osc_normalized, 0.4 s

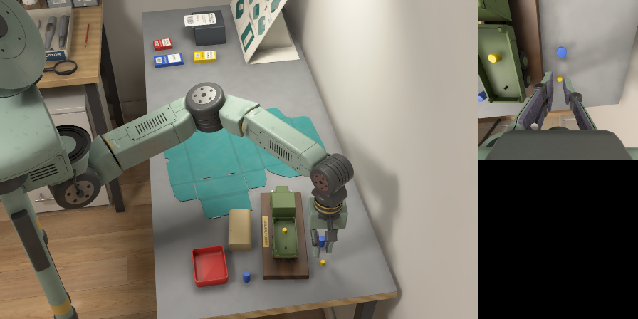R 706 -350 61, 0 0 -100, 89 -47 0, 18. Base. Camera 145 -1025 1183, 33 64 -69, 88 -47 -2

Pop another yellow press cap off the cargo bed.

[-0.219, 0.362, 0.351, 0.000, 0.000, 0.000, 0.70, 0.000, 0.000, 0.000]
